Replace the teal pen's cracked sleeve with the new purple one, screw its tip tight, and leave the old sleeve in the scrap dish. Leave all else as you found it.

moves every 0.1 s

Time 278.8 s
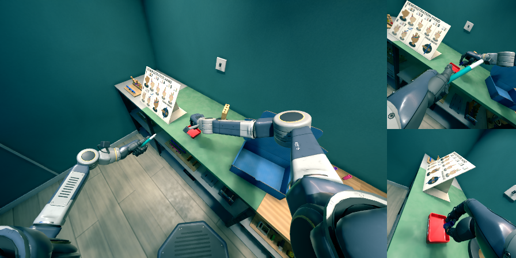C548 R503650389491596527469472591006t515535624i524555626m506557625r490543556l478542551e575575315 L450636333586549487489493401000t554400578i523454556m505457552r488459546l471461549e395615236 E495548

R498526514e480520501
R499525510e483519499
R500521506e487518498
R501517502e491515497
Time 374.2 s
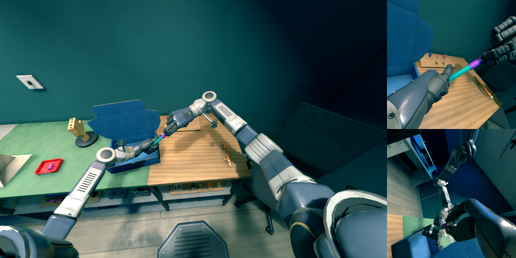C548 R474612345428569492455445430005t513537624i524555625m506560625r490541557l478541551e562597310 L462641338587548487489493401000t554400578i523454557m505457552r488459547l472462549e399618242 E495548

R501500499478521498500i498494497m500490496r500501499
R501499498478520498500 Li500499500m500499501l500499501
R501499499479520498500t505516495r500502499e518518482 Li500499498m500498500r500499498l500499498
R501500499480519497500t507518493i499494497m498488494 Lr500498497l500499496
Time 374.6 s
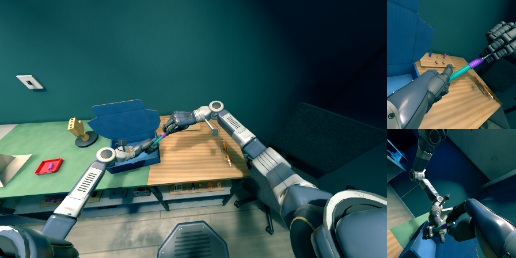C548 R474612345427568492439430463005t511537624i523554624m507560626r490542556l478541551e570606302 L462641339587548487489493401000t554400578i523454557m505456552r488459548l472462550e399618242 E495548

R502500499481518498500t508520492i498493497m498486493
R501499499482517498500t508522491
R501499499483517498500i498492497 Lt501501500
R501499499484516498500t506520492i498493498m500485493 Lt504502501
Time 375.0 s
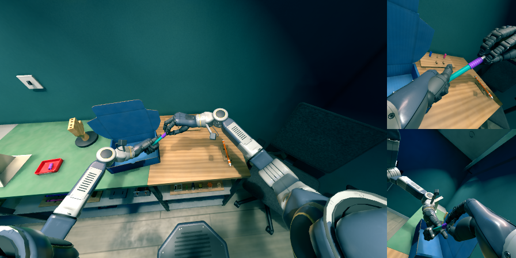C548 R474612345427568492431427505003t513538623i523552624m506561626r490543556l478541551e575613293 L462641339587548487489493401000t554400578i523454557m505457551r488459546l472462547e399618243 E495548

R501499499484515498500i499494498e512504489 Lt507503502
R501499499485514498500 Lt509504502
R501499500487513498500 Lt508504501
R501499499488512499500
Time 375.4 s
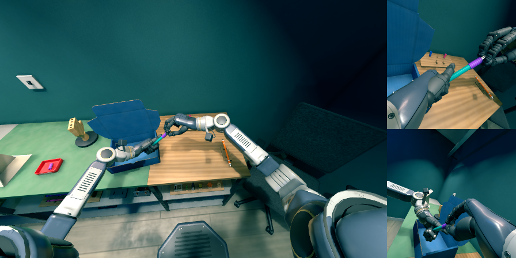C548 R474612345427568492433433532003t515538624i523551624m508561626r490543556l478541551e580614289 L462641339586549487489492401000t561403579i523454557m505457552r488459546l472462547e398618243 E495548

R501500499489511499500t504518493i499499499
R501500499490509499500t504521492i499498499m497483492 Lt502501501l499499499
R501499500492507499500
R501499500495505499500t499516493i499496498
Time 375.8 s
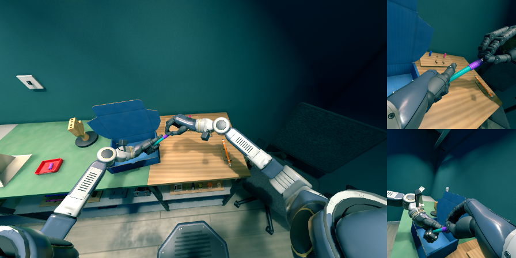C548 R473612345427567492439440552000t520546622i524554624m506552623r490543556l478541551e583614287 L462641338586549486489492401000t565404580i523453557m505456552r488459546l472462546e398617243 E495548

R502500500497503499500t497514493i498492497m499493497 Lt496498500
hold
hold
Rt499513494 Lt497499499
R502501500t498506497i499494498m500498499r500499502l500500501e502497503
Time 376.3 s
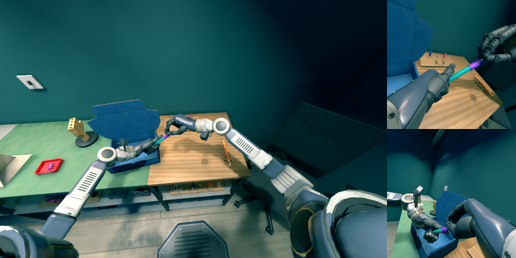C548 R473612345427568492440441554000t519546621i523555625m506552623r490543556l478541551e584613287 L462641338586550486489492401000t560402579i523453557m505456552r488459546l472462546e398617243 E495548

Rt497493501i500502499m500506501r500499504l500499503e502497503 Lt497499499
Rt496485503i500508500m500511502r500498508l501498507 Lt496498499
R505498500t496484503i501508500m500511502 Lt496498499
R508495500t495484503i500506501
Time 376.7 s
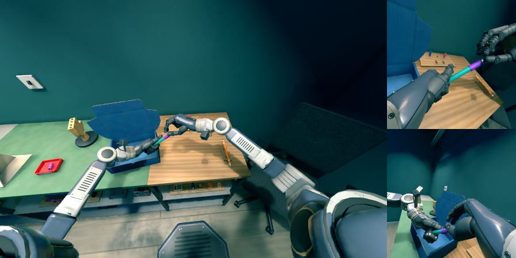C548 R474611345427567492440441554007t519539623i524561625m506562625r490541563l479539557e585612288 L462641338585550486489492401000t556400578i523453557m505456552r488459546l471462546e398617243 E495548

R511493500501499499500t494486502r500500502l500500502
R511491500503498500500t495491501r500500502
R508493500509491501500t499499500l500500501 Lt499500500
R504497499517483502500t501503500 Lr499499500
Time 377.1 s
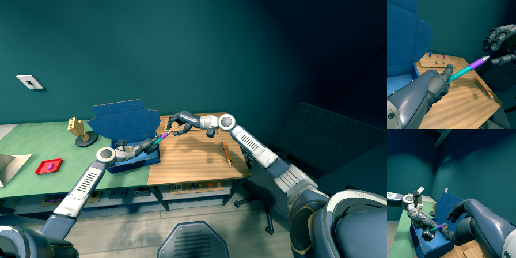C548 R478608346427568492437438546024t513525625i524564625m506564625r490541566l479539559e585612288 L461641339586549487489493401000t555400578i523454556m505457552r488459546l471462546e398618243 E495548

R501500499525476503500
R501501499531471504500
R501500499533469505500e478484528
R500500499533469506500
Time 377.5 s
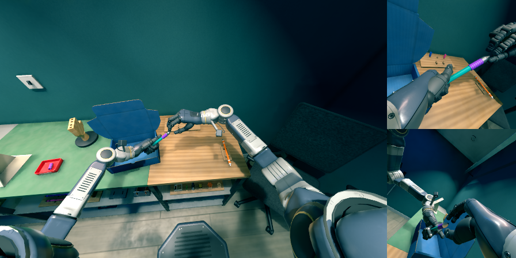C548 R479609346427568492433427488020t515529625i524564625m506564625r490541566l479539559e576610296 L462641339586549487489493401000t554400578i523454556m505457552r487459546l471462546e399618242 E495548

R500501499531471505500
R500502499528474504500
R496504498520482503500
R492507498512490501500
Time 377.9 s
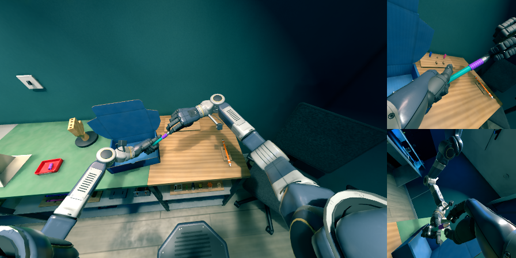C548 R478610346426567491452438438020t515529625i524564625m506564625r490541566l479539559e567601306 L462641338586549487489493401000t554400578i523454556m505457552r487459546l471462546e399618242 E495548

R492508498506495500500e491492507
R494507497
R497503498
hold
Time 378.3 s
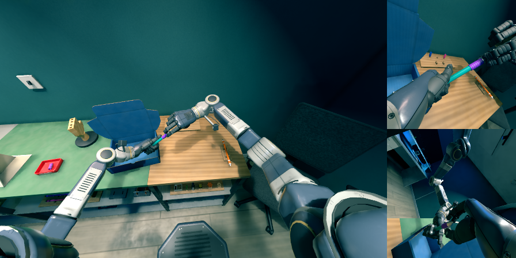C548 R475613345426567491455442433020t515529625i524564625m506564625r490541566l479539559e564599308 L462641338586549487489493401000t554400578i523454556m505457552r487459546l471462546e399618242 E495548

hold
R499498499t500505500i500496500m500496500
R497497498t500506500i500495500m500495500
R497497498t500506500i500495500m500495500
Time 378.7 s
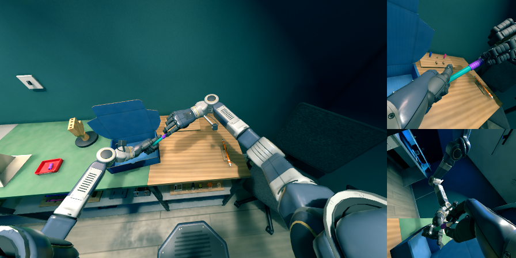C548 R474612345426567492455442433012t515534625i524560626m506560625r490541566l479539559e564599308 L462641338586549487489493401000t554400578i523454556m505457552r487459546l471462546e399618242 E495548

Rt500506500i500494500m500495500
Rt500501500i500499500m500495500
Rm500495500
Rt501508498i499495499m500498499
Rt502517494i498491497m500496497r500500498l500500498 Li500499500m500499501r500499503l500499502
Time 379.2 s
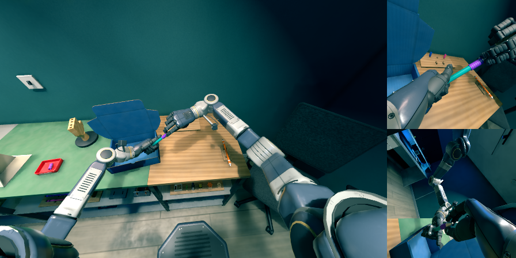C548 R473612345426567492455442433009t515534625i524558626m506556626r490541566l479539559e564599308 L461641339587548487489493401000t554400578i523454556m505457552r487459546l471462546e399618242 E495548

Rt502521493i498490497m500494496r500500497l501500497
Rt502519493 Li500500501
Rm500492496r500500497l501501497 Li500499498m500498500r500499498l500500497
Ri498490496r500500497
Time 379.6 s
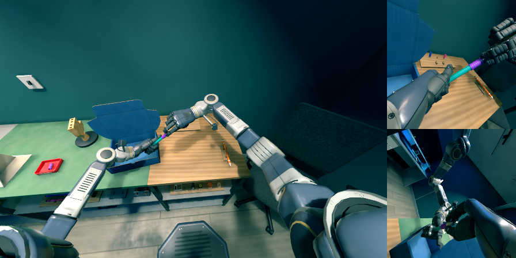C548 R474612345426567492455442433006t515537625i524557626m506557625r490541563l479539557e564599308 L462641338587548487489493401000t554400578i523454557m505457552r487459548l471462549e399618242 E495548

R501499499499502499500t502518493m499491496l500500498 Li500499500m500499501r500499502l500499501
R501500499491509498500t502519493i498489496r500500497l500500498 Li500500501r500500502l500499502
R501500499482517498500l500500498 Li501499499m500498501r500498499l500499498
R501499498479520498500t502520493r500501497l500501498
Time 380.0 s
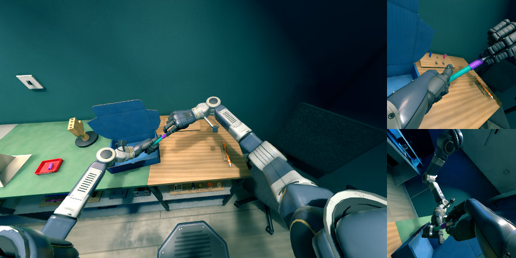C548 R474612345427568492445434448005t514537624i525556626m506557625r491540559l479540553e567604304 L462641338587548487489493401000t554400578i523454557m505457552r488459548l472462548e399618242 E495548

R501499498479519498500t504520492m500491495l500501498e517517482 Li500499498
R501499498480518498500r499501498
R501499499481518498500l500501499
R501500499482518498500t506516495i497491497m500492497r499501499
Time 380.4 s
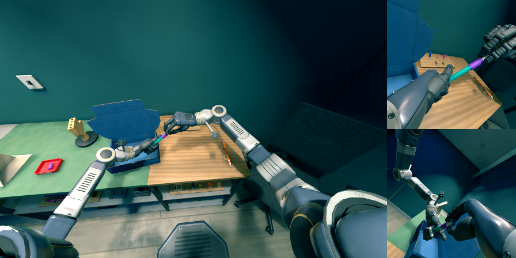C548 R474612345427567492433426488004t511538624i525556626m506557625r490542557l478541551e574611296 L462641339587548487489493401000t554400578i523454556m505457552r488459546l472462546e399618242 E495548

R501500499482517498500t508516495
R501499499483515498500m499491496r500502499 Li500500501m500499502r500499503l500500502
R501499499485514498500t510518494m499490495r500501499 Lm500499501
R501500499486513498500t511520492i497491496m499489494e512500493 Li500499500
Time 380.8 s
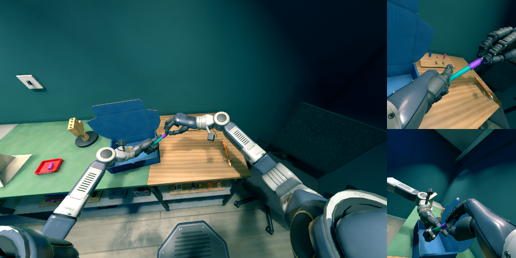C548 R474612345427567492433430523004t511537624i524555625m506558626r490543556l478542551e578614290 L462641339587548487489493401000t554400578i523454557m506457552r488459548l472462548e399618243 E495548

R501500498487512498500t511522491i497491496m500488494 Li500499500l500499501
R501499498488511498500t510523491m500487493 Li500499498m500498500r500499498l500499498
R500499499490510499500m499486493 Lm500497500r500498498l500499497
R500499499492508499500m499485493
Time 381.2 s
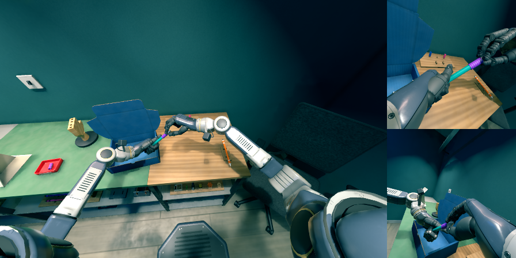C548 R474612345427567492437437547004t512538624i524554625m506559626r490543556l478542551e583614288 L462641339586549487489493401000t554400578i523454557m506457552r488459546l472462547e399618243 E495548

R501499499494506499500
hold
R501499499499501500500
hold
